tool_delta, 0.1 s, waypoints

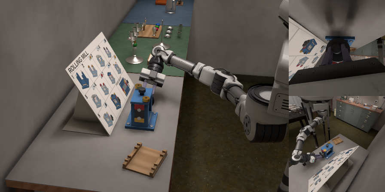R 15 727 1287, -28 60 -75, 95 26 -15, 28. Base. Camera 788, 1 49 87, 100 -1 0

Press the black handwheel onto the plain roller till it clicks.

R497500504500500500473 B500500500
